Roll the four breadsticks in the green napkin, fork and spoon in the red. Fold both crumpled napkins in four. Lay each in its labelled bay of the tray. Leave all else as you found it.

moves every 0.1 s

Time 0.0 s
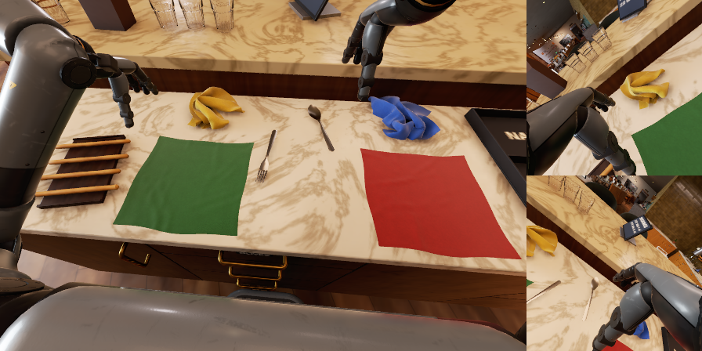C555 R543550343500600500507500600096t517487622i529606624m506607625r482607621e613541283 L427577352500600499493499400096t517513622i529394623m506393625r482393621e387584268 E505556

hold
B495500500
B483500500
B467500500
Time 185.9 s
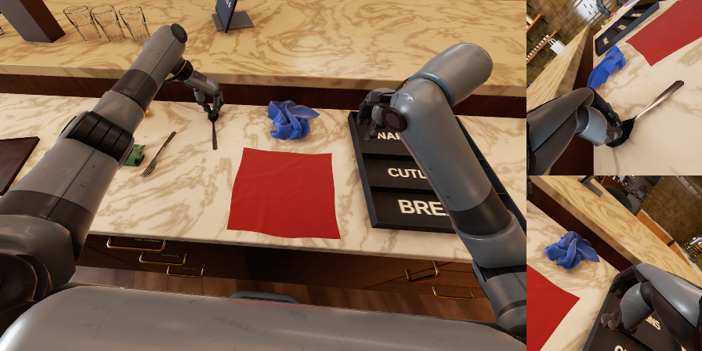C555 R564590350500600500506500600041t517518624i526575624m506575624r485575621e605594264 L455619399499600500400499491000t517461624i524447625m506447625r487448621e427567312 E505556

L500504501500497500500t501488496i499508497m500503498
Lt501486495i499509497m500504498
L500501500t501495499i500504499m500501500
hold
Lt501494498i500505498m500501500
L500501500t501492497i500506497m500502499
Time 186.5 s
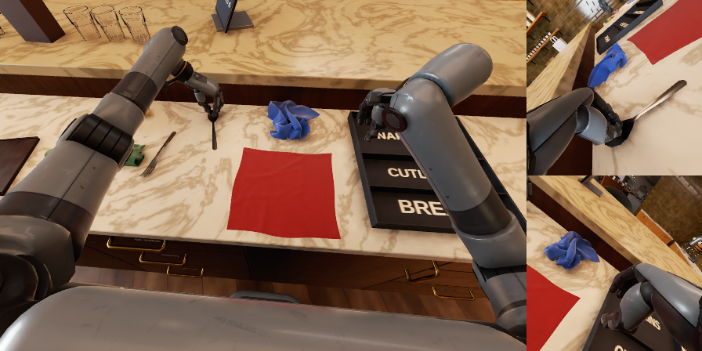C555 R564590350500600500506500600041t517518624i526575624m506575624r485575621e605594264 L454620399499600500401499489000t516458623i524448625m506448624r487448621e426568312 E505556

L499503501500498500500t501491497m500503499
L499505501500497500500t501493498i500506498m500502499r500504500
L499507501500497500500t501494498
L499508501i500506498
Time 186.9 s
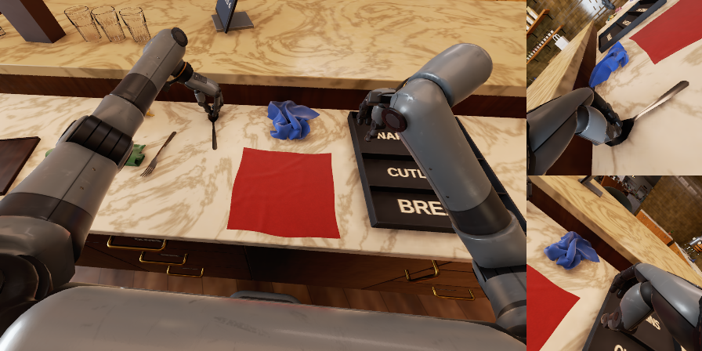C555 R564589350500600500506500600041t517518624i526575624m506575624r485575621e605594265 L454620399499600500401499486000t516458623i524448625m506449624r487451621e426569312 E505556

hold
hold
L499504501
L499502501
L499501501
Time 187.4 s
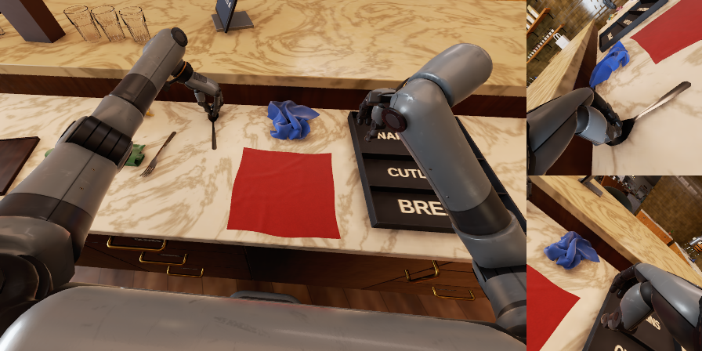C555 R564590350500600500506500600041t517518624i526575624m506575624r485575621e605594264 L454620399499600500401499485000t516459623i524448625m506449624r487452621e426569311 E505556

L499501500t501494498
hold
hold
L500501497
L499501494
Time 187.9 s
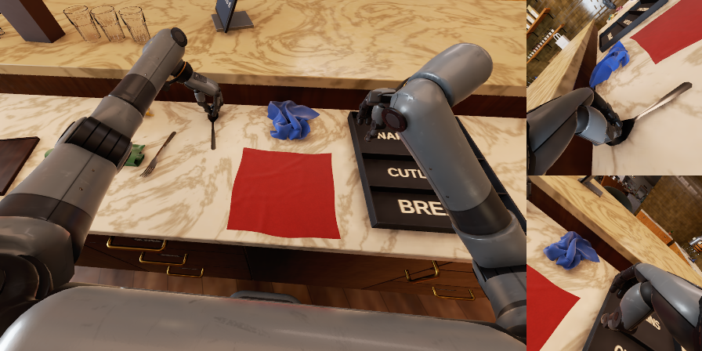C555 R564589350500600500506500600041t517518624i526575624m506575624r485575621e605594264 L454620399499600500401499485000t516459623i524448625m506449624r487452621e425569311 E505556

L499501491500501500500
L499501488500502500500
L499501486
L499501485500502500500
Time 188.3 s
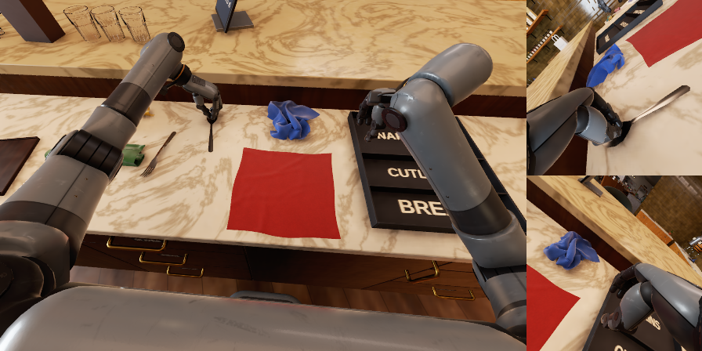C555 R564589350500600500506500600041t517518624i526575624m506575624r485575621e605594264 L454620394499600500401499487000t516458623i524448625m506449624r487452621e419574307 E505556

L499501484
L499501484499502500500m500501500
L499501485499502500500
L499501487
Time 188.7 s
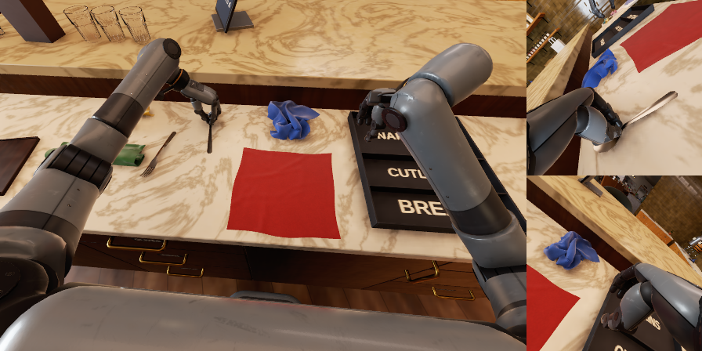C555 R564589350500600500506500600041t517518624i526575624m506575624r485575621e605594264 L454620388499600500401499490000t516458623i524448625m506449624r487452621e414578302 E505556

L500501490500501500500
L499501493
L499501496499501500500
L500501498t501497499i500503499m500499500
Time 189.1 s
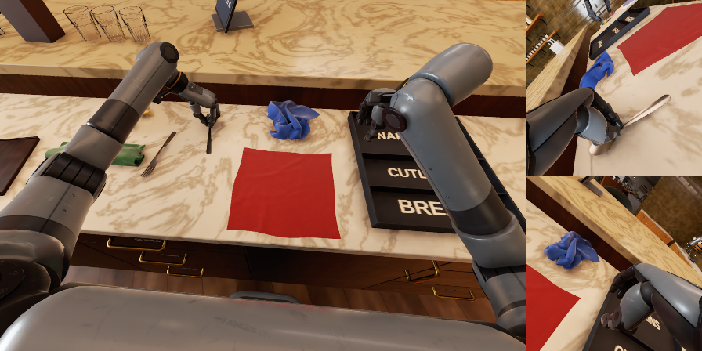C555 R564589350500600500506500600041t517518624i526575624m506575624r485575621e605594264 L453620385499600500400499491000t516458623i524448625m506449624r487452621e411579300 E505556

Lm500499500
Lm500499500
Lm500500501
L500503500m500501500
L500504500i500502499r500496500
L499504500500500500500
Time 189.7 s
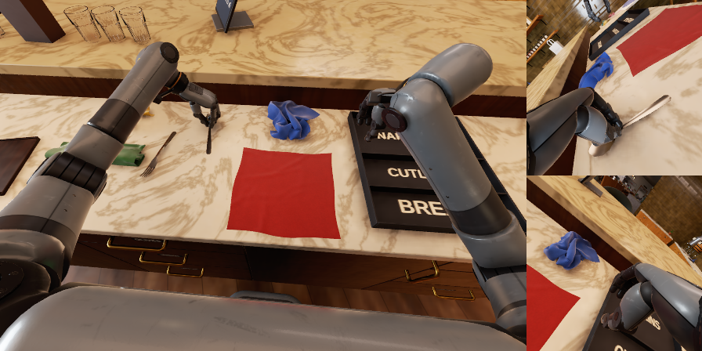C555 R564589350500600500506500600041t517518624i526575624m506575624r485575621e605594265 L454620385499600500400499491000t516459623i524449625m506450624r487452621e412579300 E505556

L499504500m500499500
Lt501492497i500505498m500501500
Lt502488497i499507498
Lt501494499i500505499m500500501r500504500
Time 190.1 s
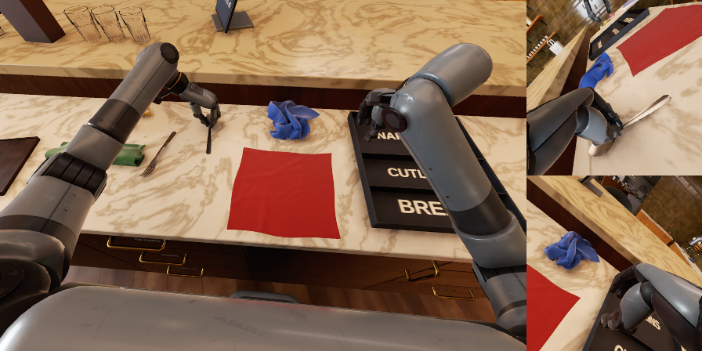C555 R564589350500600500506500600041t517518624i526575624m506575624r485575621e605594265 L454620385499600500400499491000t516458623i524449625m506450623r487448621e411579300 E505556

L499504498t501494498r500501500
L499504495t501495498i500503498
L499504490500501500500t501494498r500498500
L499504487t502490497i500506498m500501500r500501500
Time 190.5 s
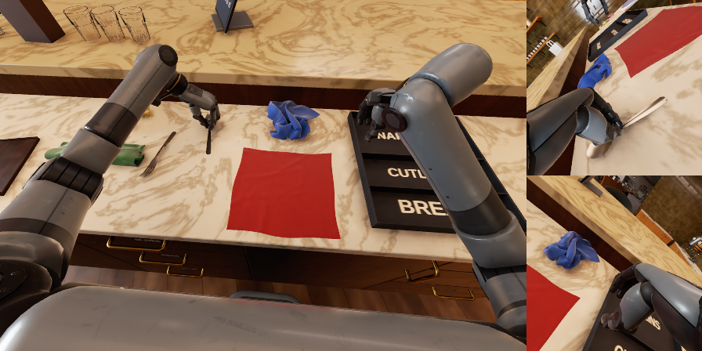C555 R564590350500600500506500600041t517518624i526575624m506575624r485575621e605594264 L454620382499600501400499492000t516458623i524448624m506451623r487449621e410581298 E505556

L498504485499501500500t501493498i500505499r500503500
L498504484499502500500
L498504484t501494498
L498504484499502500500
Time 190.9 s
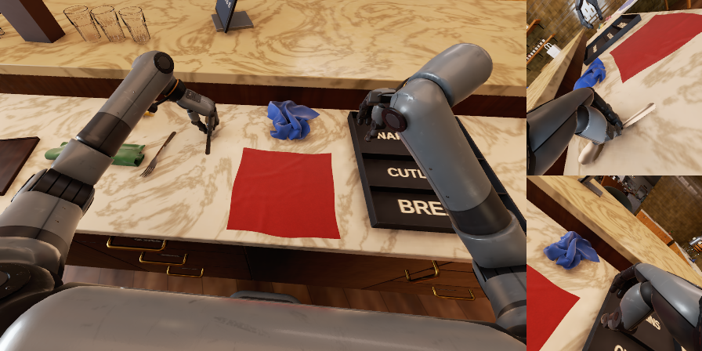C555 R564590350500600500506500600041t517518624i526575624m506575624r485575621e604594264 L454620375499600501400499494000t516458623i524448625m506451623r487452621e406583294 E505556

L498503484
L499503486499501500500
L499503489
L499502492t501496499i500504499m500499501
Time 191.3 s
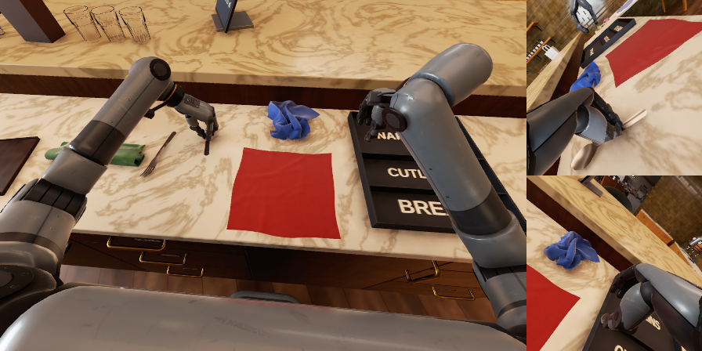C555 R564589350500600500506500600041t517518624i526575624m506575624r485575621e605594264 L453620370500600501400500495000t516458623i524448625m506450624r487452621e403585290 E505556

hold
hold
L499502500t501497499i500502499r500496500
Lt501497499i500501499
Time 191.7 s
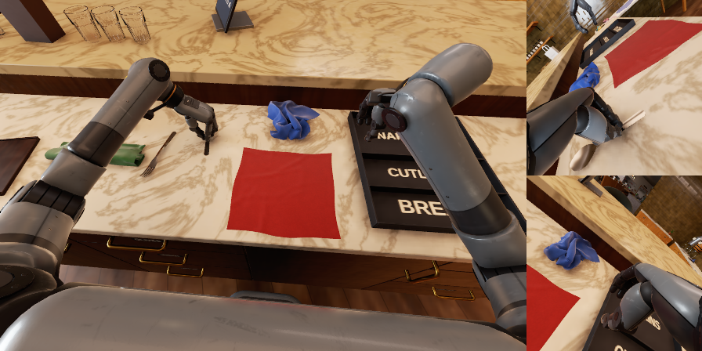C555 R564589350500600500506500600041t517518624i526575624m506575624r485575621e605594265 L453620370500600500400500495000t516460624i524450625m506450624r487451621e402585289 E505556

Lt501498499i500500499
Li500499500
Lt501497499
Lt501496499i500499500
hold
hold
Lt500496499i500498500
Li500498500
Li500498500
Lt501497499i500498500
Li500498500
Li500498500
Li500498500
Li500498500
Li500498500
Li500498500
hold
Lt500497499
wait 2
L499499503i500495501
L499495505t500502499i501492501m500494501r500495501
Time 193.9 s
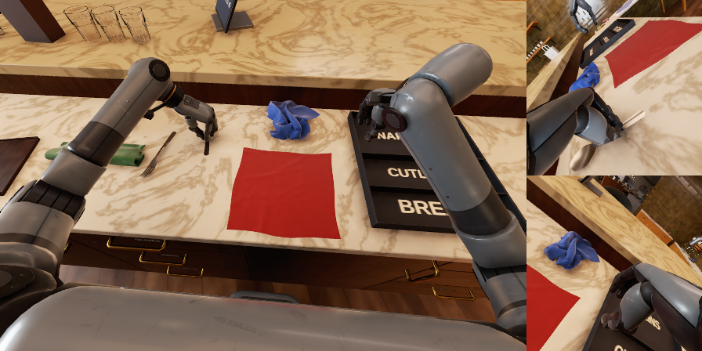C555 R564589350500600500506500600041t517518624i526575624m506575624r485575621e605594265 L453620370499600500400499495000t516461624i524450625m506450624r487448621e402585289 E505556

L499494507t500512500i502484502m500486502r499486501
L499494507500499501500t500520500i502480501m500482501r498482501
L500496507i502482499m500489499r499488499
L500498507t501509500m500490499r499491499
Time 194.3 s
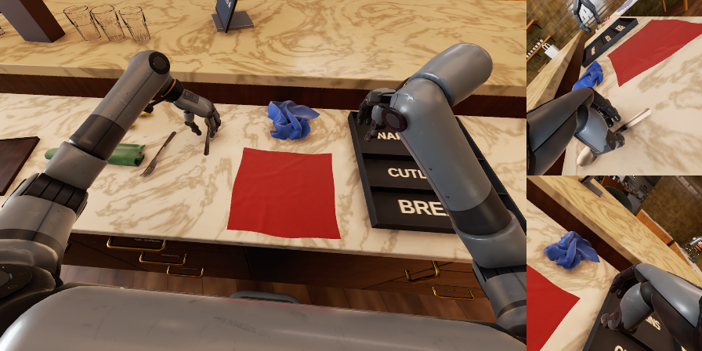C555 R564589350500600500506500600041t517518624i526575624m506575624r485575621e605594264 L453618373499600500400499495028t516477624i525432626m506434625r486432622e404583292 E505556

L500500507
L500500508
L499501509i500500499
L500502508
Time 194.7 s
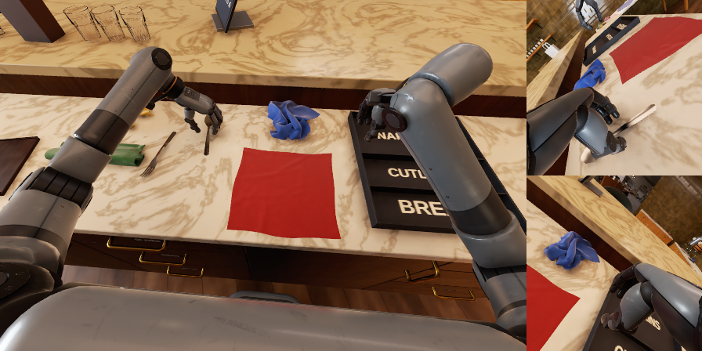C555 R564589350500600500506500600041t517518624i526575624m506575624r485575621e605594264 L453618376499600500400499495036t516480623i526427625m506428624r485428621e406582294 E505556

Lt500499500i500501500
L500501501i500501500
hold
hold
L500502500
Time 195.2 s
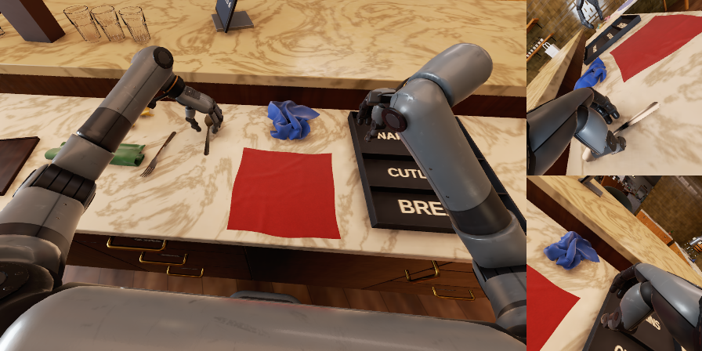C555 R564589350500600500506500600041t517518624i526575624m506575624r485575621e605594264 L453619377498600500400498495034t517479623i526428625m506428624r485427621e407582295 E505556

L500505501
L500507501
L500506501
L500506500
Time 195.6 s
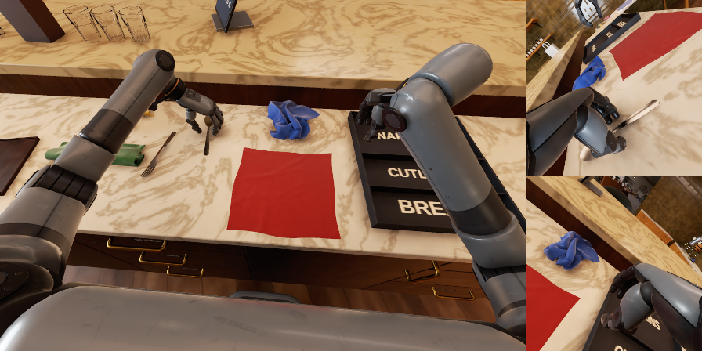C555 R564590350500600500506500600041t517518624i526575624m506575624r485575621e605594264 L453621378498600500400498495034t517479623i526428625m506428624r485427621e407582295 E505556

L500506500
hold
hold
hold
Lt500497500i500502500m500503500r500503500
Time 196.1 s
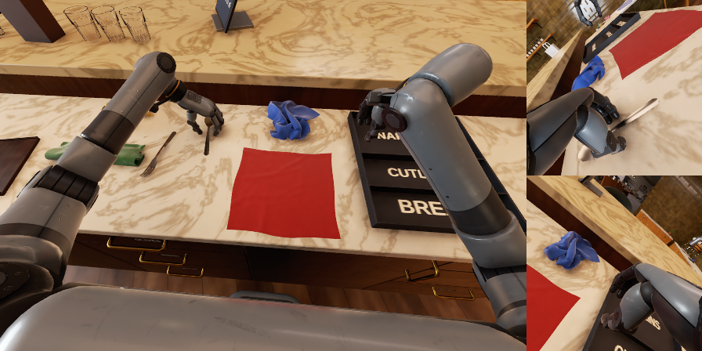C555 R564589350500600500506500600041t517518624i526575624m506575624r485575621e605594264 L453622378499600500400499495034t517479623i526429624m506428624r485428621e408583295 E505556

Lt500495500i500504500m500505500r500505500
Lm500505500
Lt500496500i500504500m500505500r500505500
Lt500496500i500504500m500505500r500505500
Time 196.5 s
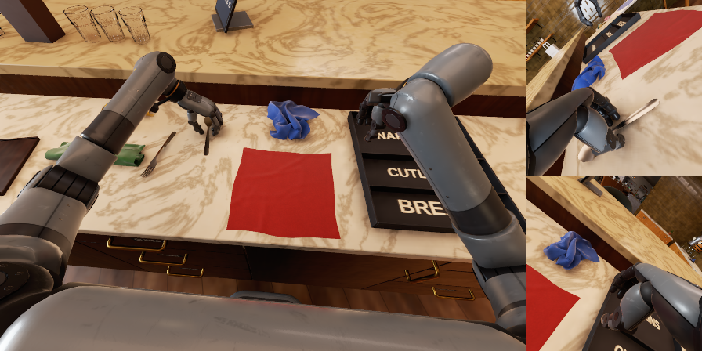C555 R564590350500600500506500600041t517518624i526575624m506575624r485575621e604594265 L453622378499600500400499495024t517473623i526431625m506434625r486434621e408583295 E505556

Lt500496500i500505500m500505500r500505500
Lt500496500m500505500r500505500
Lt500496500i499505500m500502500r500505500
Lt500501500i499505500m500500499r500505500
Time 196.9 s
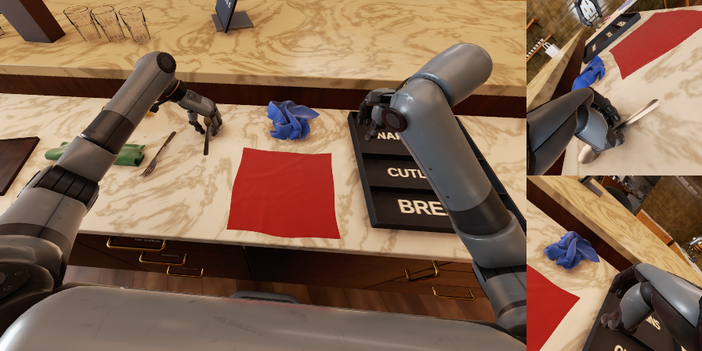C555 R564589350500600500506500600041t517518624i526575624m506575624r485575621e605594265 L453622378499600500400499495018t517470624i525435625m506437625r486440621e408583295 E505556

Li499506500r500505500
Li499507500r500505500
Li499507500r500500499
Li499507500m500499501r500499500
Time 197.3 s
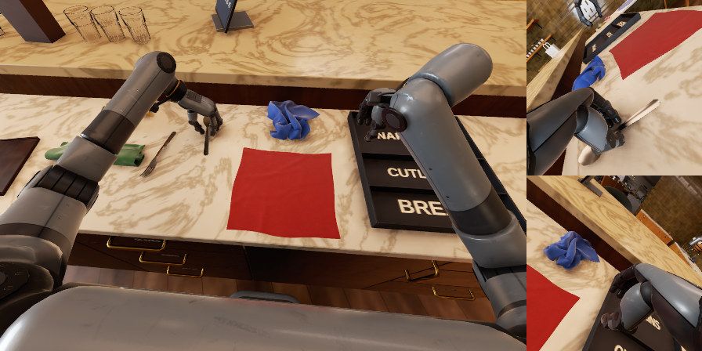C555 R564589350500600500506500600041t517518624i526575624m506575624r485575621e604594265 L453622378499600500400499495017t517472624i525440626m506437624r487444621e408583295 E505556

Lt500498500i500504499r500499500
Lt501493499i500506498m500501500
Lt501491498
Lt501491498i499506498m500503499r500501500
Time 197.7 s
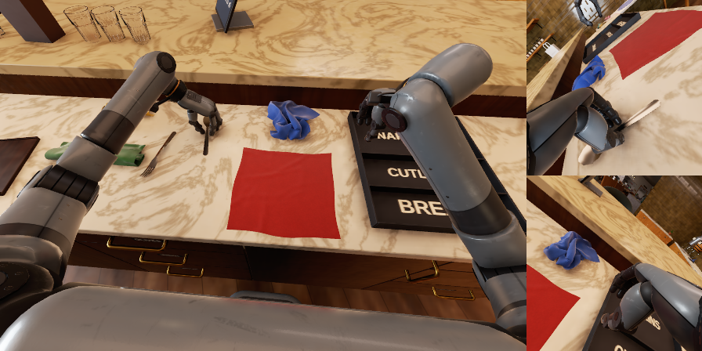C555 R564589350500600500506500600041t517518624i526575624m506575624r485575621e605594265 L453622378499600500400499495014t517470624i524442626m506438624r486443621e408583295 E505556

hold
Li499507498
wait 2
L499503497
L498503494
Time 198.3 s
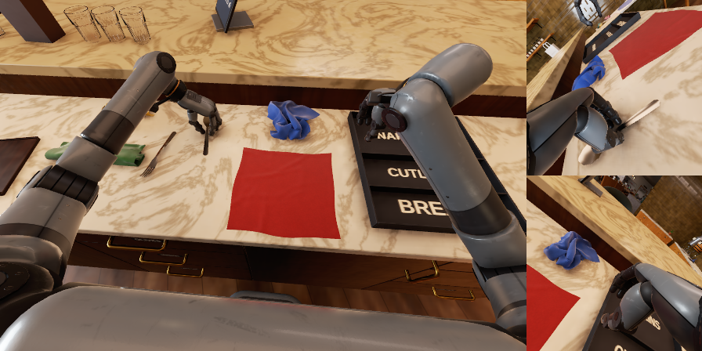C555 R564589350500600500506500600041t517518624i526575624m506575624r485575621e605594264 L453622378499600500400499494012t517469623i524442626m506439624r487443621e407583295 E505556

L498503489500501500500
L499503485
L499503482499502500500
L499503481e488502488
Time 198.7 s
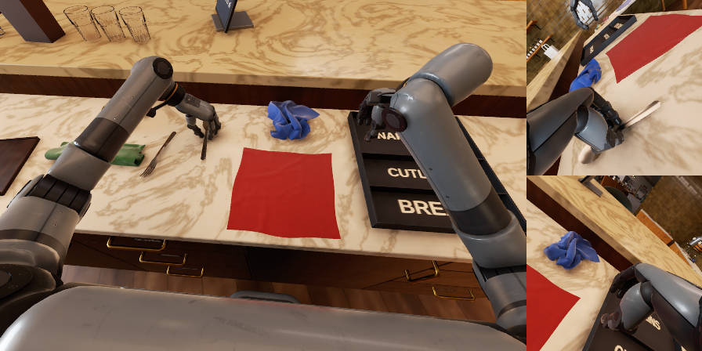C555 R564589350500600500506500600041t517518624i526575624m506575624r485575621e605594265 L453622372499600501400499496012t516470623i524442626m506439624r487443621e404585291 E505556

L499503481
L498503482499501500500
L499503482499502500500
L499503484
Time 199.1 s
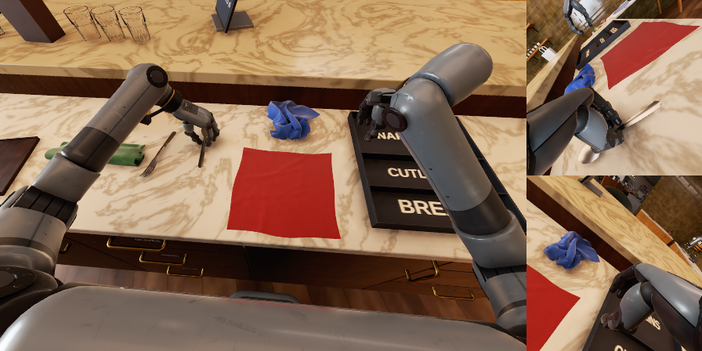C555 R564589350500600500506500600041t517518624i526575624m506575624r485575621e605594265 L453622365499600500400499498012t516470623i524443625m506439624r487443621e399585285 E505556

L499503487499501500500
L499503490
hold
hold
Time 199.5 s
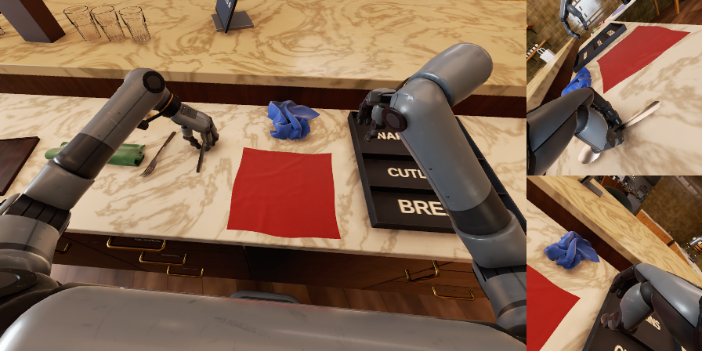C555 R564589350500600500506500600041t517518624i526575624m506575624r485575621e605594265 L452622361499600500400499499012t516470623i524443625m506439624r487443621e397586283 E505556

hold
Lr500502499 B499500500
B491500500
B476500500
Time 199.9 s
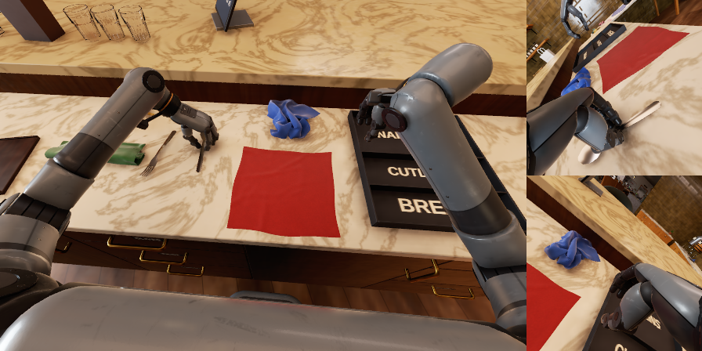C556 R564590350500600499506501600041t517518624i526575624m506575624r485575621e605594264 L452622361499600500400499499012t516470623i524443625m506439624r487443621e397586282 E505556

B461500500
B452500500
B450500500
B456500500
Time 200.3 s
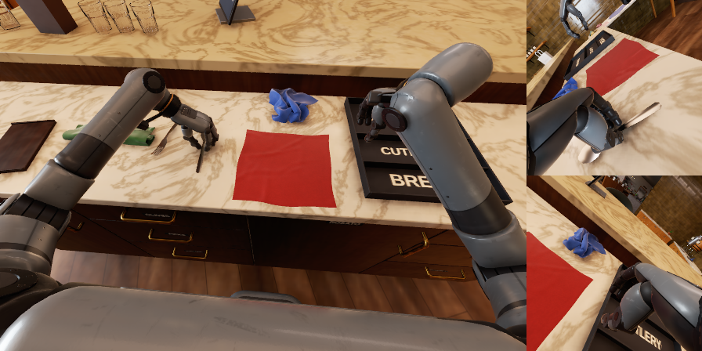C555 R564589350500600500506500600041t517518624i526575624m506575624r485575621e605594269 L452622362499600500400499499010t516468623i524444625m506439624r487444620e398586287 E505556

B468500500
B484500500
hold
hold
